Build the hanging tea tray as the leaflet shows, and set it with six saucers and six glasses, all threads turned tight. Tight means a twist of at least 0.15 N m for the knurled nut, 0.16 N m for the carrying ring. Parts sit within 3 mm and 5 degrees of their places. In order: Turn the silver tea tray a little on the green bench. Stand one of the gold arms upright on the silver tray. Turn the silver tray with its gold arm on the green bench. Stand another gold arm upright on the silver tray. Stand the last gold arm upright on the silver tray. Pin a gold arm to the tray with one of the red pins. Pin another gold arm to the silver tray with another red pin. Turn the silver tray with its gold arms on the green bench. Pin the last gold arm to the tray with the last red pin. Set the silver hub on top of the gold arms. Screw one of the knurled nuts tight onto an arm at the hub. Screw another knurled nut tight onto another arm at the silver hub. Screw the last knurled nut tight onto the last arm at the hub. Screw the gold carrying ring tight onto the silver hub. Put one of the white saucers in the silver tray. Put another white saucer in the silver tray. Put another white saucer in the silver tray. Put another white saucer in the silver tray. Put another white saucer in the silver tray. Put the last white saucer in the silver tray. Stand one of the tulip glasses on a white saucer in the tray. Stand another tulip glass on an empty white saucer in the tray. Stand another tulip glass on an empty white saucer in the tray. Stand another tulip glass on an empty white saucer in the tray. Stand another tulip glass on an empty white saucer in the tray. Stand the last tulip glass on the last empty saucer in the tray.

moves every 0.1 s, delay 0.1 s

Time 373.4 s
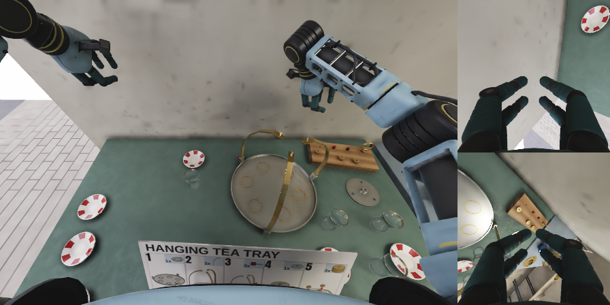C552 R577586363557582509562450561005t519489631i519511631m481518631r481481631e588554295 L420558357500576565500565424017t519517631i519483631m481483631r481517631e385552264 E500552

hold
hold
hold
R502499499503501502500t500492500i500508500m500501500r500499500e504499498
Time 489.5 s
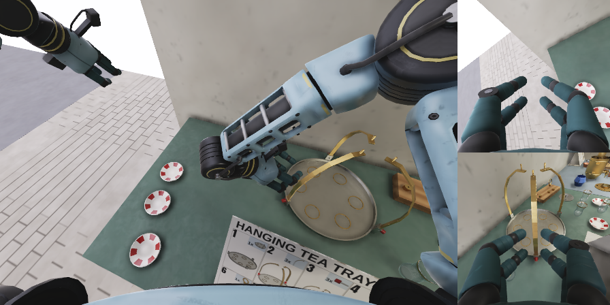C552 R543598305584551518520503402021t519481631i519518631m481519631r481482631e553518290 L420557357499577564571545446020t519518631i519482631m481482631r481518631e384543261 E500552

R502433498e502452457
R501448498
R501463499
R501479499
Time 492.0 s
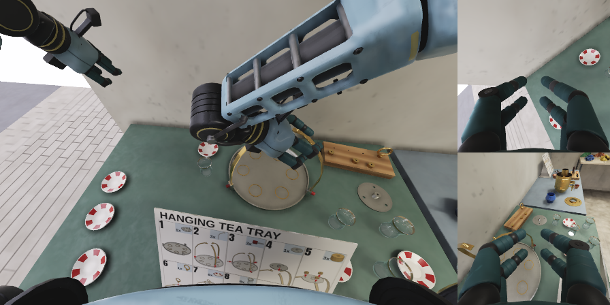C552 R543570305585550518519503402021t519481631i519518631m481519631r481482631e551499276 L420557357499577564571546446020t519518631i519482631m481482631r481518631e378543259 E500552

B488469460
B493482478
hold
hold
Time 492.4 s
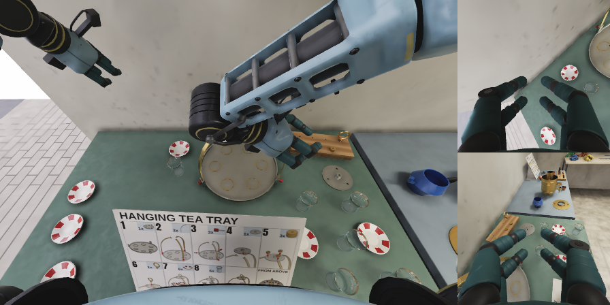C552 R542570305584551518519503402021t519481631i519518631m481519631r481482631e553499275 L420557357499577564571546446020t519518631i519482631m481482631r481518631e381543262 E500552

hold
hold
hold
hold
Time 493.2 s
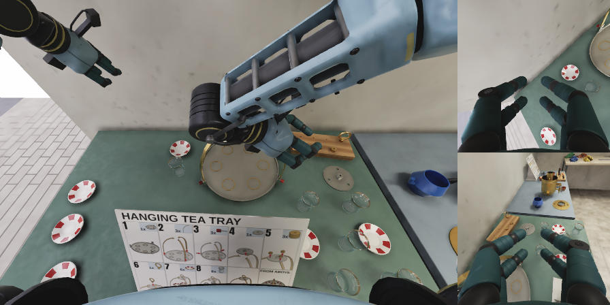C552 R543570305585550518519503402021t519481631i519518631m481519631r481482631e555499274 L420557357499577564571545446020t519518631i519482631m481482631r481518631e383543261 E500552

hold
hold
hold
R501501502497499503500t500496500i500505500m500504500r500495500
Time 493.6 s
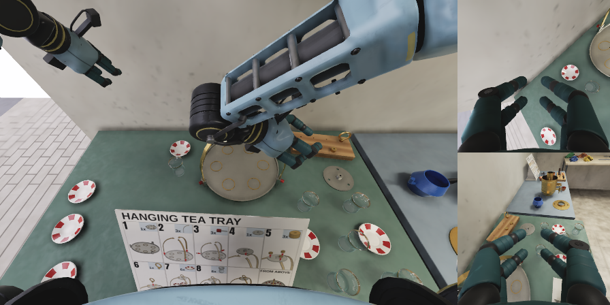C552 R543570305585550518519503402021t519481631i519518631m481519631r481482631e556499274 L420557357499577564571545446020t519518631i519482631m481482631r481518631e383543261 E500552

R502503506493497506500
R505506514487493513500m500504500
R509509521481490519500
R514512530476486525500
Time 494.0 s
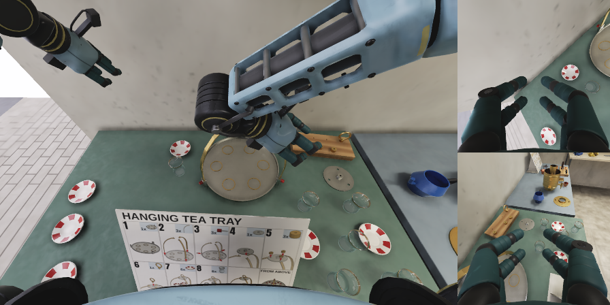C552 R543572308580558516523495403029t519477631i519523631m481522631r481478631e560500275 L420558357499577564571545446020t519518631i519482631m481482631r481518631e384543261 E500552

R519515537473483530500
R525517544473481534500
R533519548475480536500
R543524550480480536500
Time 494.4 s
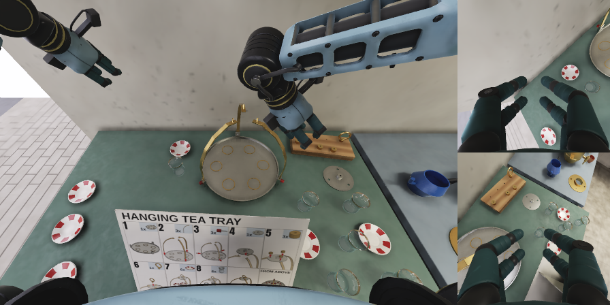C552 R548577320554584506544478413030t519477631i519523631m481523631r481477631e579506279 L420557357499577564571545446020t519518631i519482631m481482631r481518631e383543261 E500552

R552529549485481534500
R559535543490483531500
R563541536494485527500e548550492
R566546526498487521500
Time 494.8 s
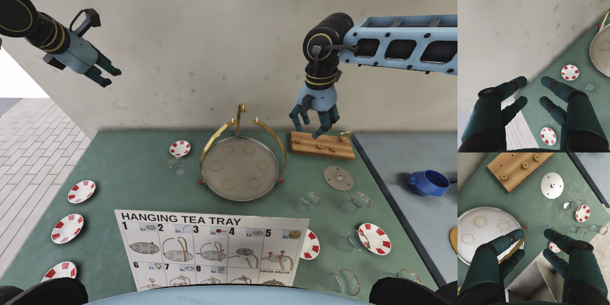C552 R563587335518598495568484429030t519477631i519523631m481523631r481477631e599520279 L420557357499577564571545446020t519518631i519482631m481482631r481518631e383543261 E500552

R567551517500490516500
R566554508502492512500
R564556500503493508500
R562557492504494505500e526535478
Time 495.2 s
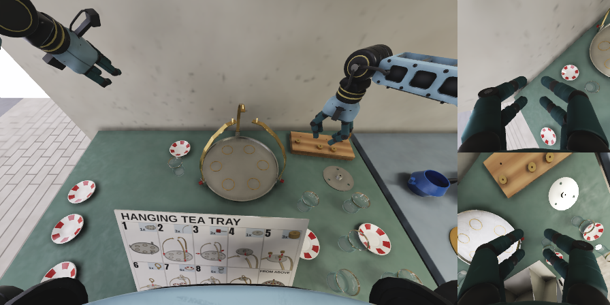C552 R583603341500600495578497437030t519477631i519523631m481523631r481477631e611534275 L420557357499577564571545446020t519518631i519482631m481482631r481518631e383543261 E500552

R560558486504494502500
R558559480503495500500
R553558477503495498500
R545557476502496498500
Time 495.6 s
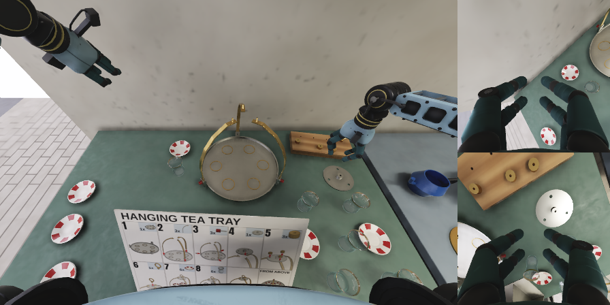C552 R602622338497600498582501443030t519477631i519523631m481523631r481477631e619544268 L420557357499577564571545446020t519518631i519482631m481482631r481518631e383543261 E500552

R536553478502497497500
R525547482
R516538488501499498500
R508528493
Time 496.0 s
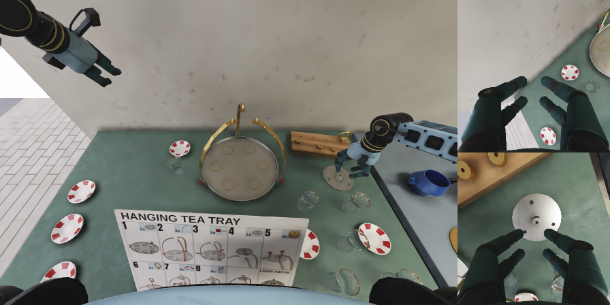C552 R613638332499600499584500445030t519477631i519523631m481523631r481477631e622551263 L420557357499577564571545446020t519518631i519482631m481482631r481518631e383543261 E500552

R503518496
R500510498
hold
hold
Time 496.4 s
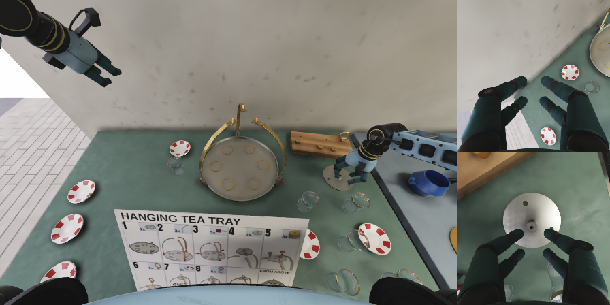C552 R615646331500600500584500446030t519477631i519523631m481523631r481477631e622553264 L420557357499577564571545446020t519518631i519482631m481482631r481518631e383543261 E500552

hold
hold
hold
R500499499
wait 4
R498499499
hold
hold
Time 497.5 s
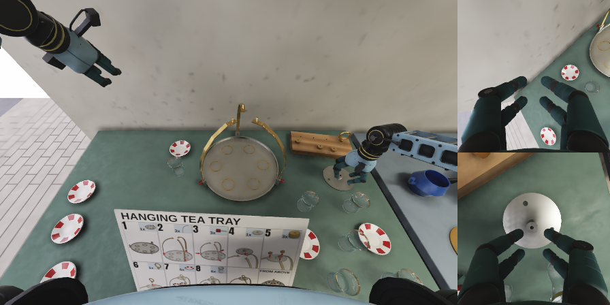C552 R615646331500600500584500446030t519477631i519523631m481523631r481477631e622553264 L420557357499577564571545446020t519518631i519482631m481482631r481518631e383543261 E500552

hold
hold
R500501499
R499504499500499500500
R499508500
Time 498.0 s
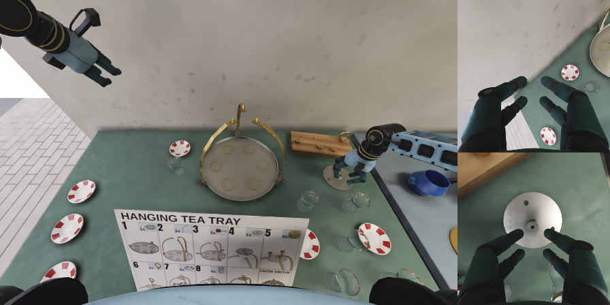C552 R615646331500600500584500446030t519477631i519523631m481523631r481477631e622553264 L420557357499577564571545446020t519518631i519482631m481482631r481518631e383543261 E500552

R498512500
R498514500
R499515500
R500514499
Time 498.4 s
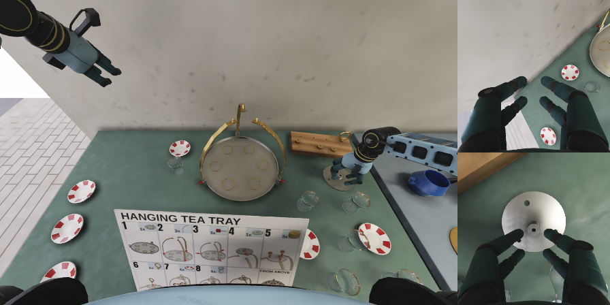C552 R614650331500600499584500446030t519477631i519523631m481523631r481477631e621554266 L420557357499577564571545446020t519518631i519482631m481482631r481518631e383543261 E500552

R500511499
R500508499
R499505499
hold
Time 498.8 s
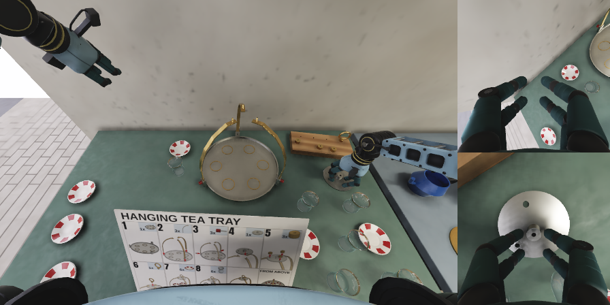C552 R614654331500600500584500446030t519477631i519523631m481523631r481477631e620556267 L420557357499577564571545446020t519518631i519482631m481482631r481518631e383543261 E500552

hold
R500500499
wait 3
Rt500511500i500488500m500489500r500511500
Rt500506498i500489497m500490497r500509497
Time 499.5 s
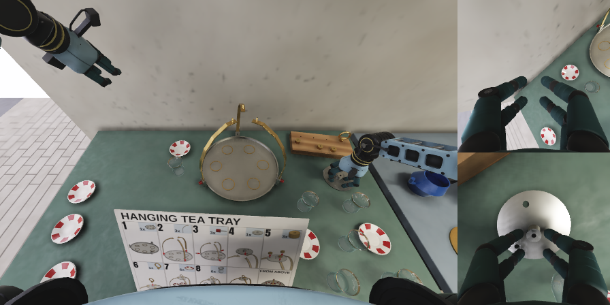C552 R614654331500600500584500446029t519477631i519523631m481523631r481477631e620556267 L420557357499577564571545446020t519518631i519482631m481482631r481518631e383543261 E500552

Rt500503500i500496500m500496500r500503500
Rm500496500r500504500
Rt500499500r500502501
Rt500499500r500503501
Rt500502500i500496499r500501500
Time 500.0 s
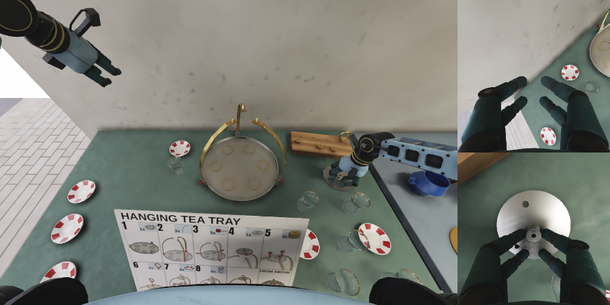C552 R614654331500600500584500446020t519482631i519518631m481514631r481485630e620556267 L420557357499577564571545446020t519518631i519482631m481482631r481518631e383543261 E500552

Rt500512496i500480492m500484493r500516493
Rt500522490i500467482m500471482r500529483
Rt500525486i500462475m500467476r500533477
Rt500524487i500463476m500473481r500527481
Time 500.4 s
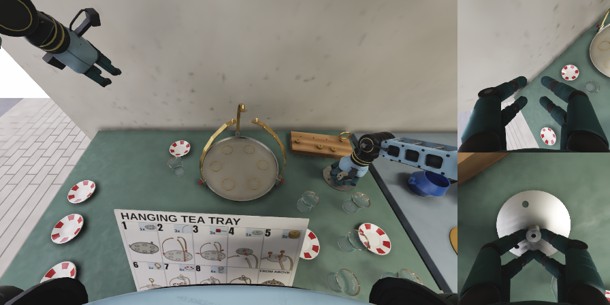C552 R614654331500600500584500446015t519484630i519516631m481505628r481494628e620556267 L420557357499577564571545446020t519518631i519482631m481482631r481518631e383543261 E500552

Rt500525487i500462475m500473481r500527481
Rt500524488
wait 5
R499495499
R499491499501500500500
R499484499
R499477499
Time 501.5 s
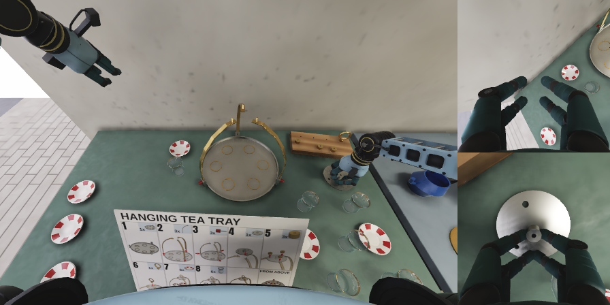C552 R614653331500600500584500446014t519485630i519516631m481505627r481495627e620556267 L420557357499577564571545446020t519518631i519482631m481482631r481518631e383543261 E500552

R500469499
R499464499
R499461499
R498460501
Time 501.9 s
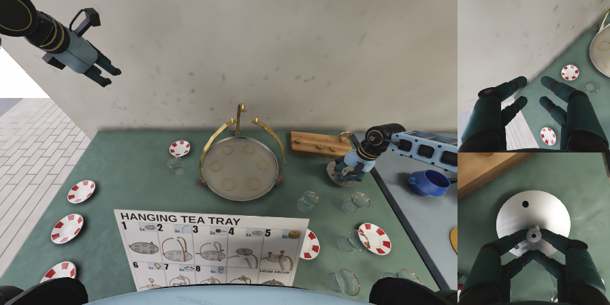C552 R614644331500600500584500446014t519485630i519516631m481505627r481495627e622553263 L420557357499577564571545446020t519518631i519482631m481482631r481518631e383543261 E500552

R493458504501499501500
R486456510
R475452517501498501500
R466449523501497500500
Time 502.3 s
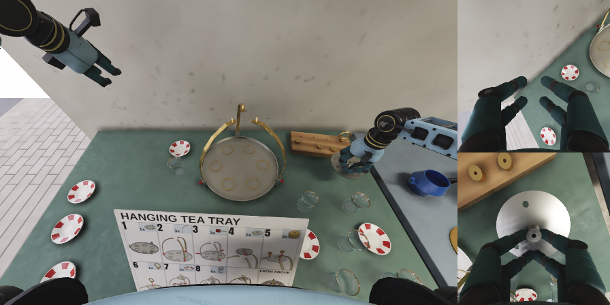C552 R612631333499600501585501447014t519485630i519516631m481505627r481495627e624550260 L420557357499577564571546446020t519518631i519482631m481482631r481518631e383543261 E500552

R456446527501496500500
R450444529501496500500
R445444528501495501500e477478532
R442445526502495501500e474475532
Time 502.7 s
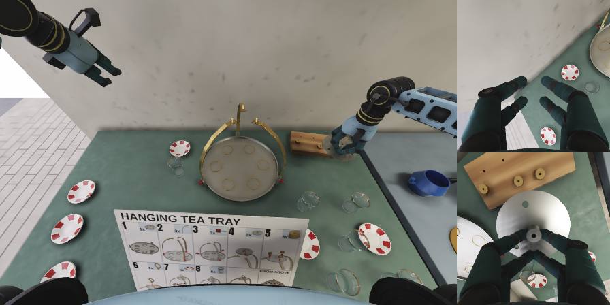C552 R598614341499600502587502450014t519485630i519516631m481505627r481495627e620546266 L420557357499577564571545446020t519518631i519482631m481482631r481518631e383543261 E500552

R439446523502495501500
R438447520501495501500
R435449516501494501500
R433450513501494501500
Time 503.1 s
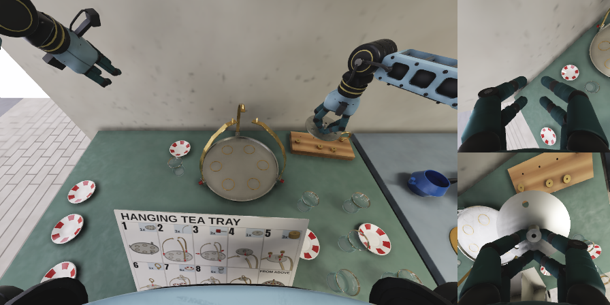C552 R581599348498600503589503455014t519485630i519516631m481505627r481495627e612538276 L420557357499577564571546446020t519518631i519482631m481482631r481518631e383543261 E500552

R431453509501493500500
R430455505500493500500
R428458500500493500500
R426461496500493500500
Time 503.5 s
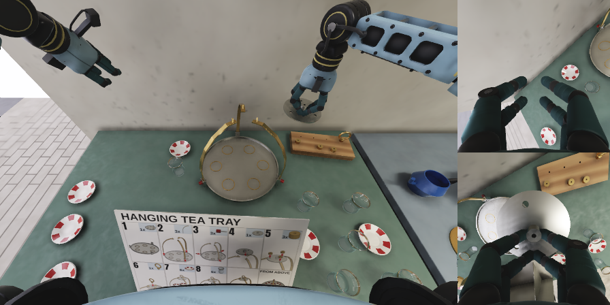C552 R556582353498600503593503462014t519485630i519516631m481505627r481495627e600532284 L420557357499577564571545446020t519518631i519482631m481482631r481518631e383543261 E500552

R425465491499492500500e451482517
R424470487499492500500e448483515
R428477483499492499500e450486512
R434486481499493499500e454492510
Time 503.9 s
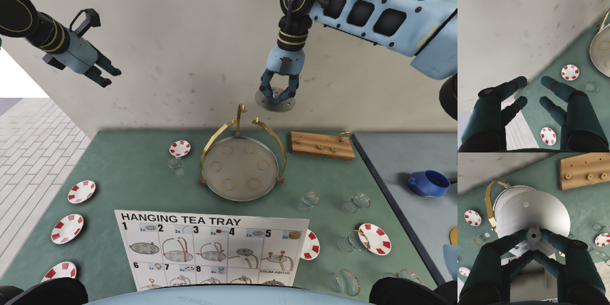C552 R532572350498600502596502471014t519485630i519516631m481505627r481495627e585526290 L420557357499577564571545446020t519518631i519482631m481482631r481518631e383543261 E500552

R447497482499494499500e463498508
R460508485499495499500e473503506
R477518490e485507506
R489522494e494508505
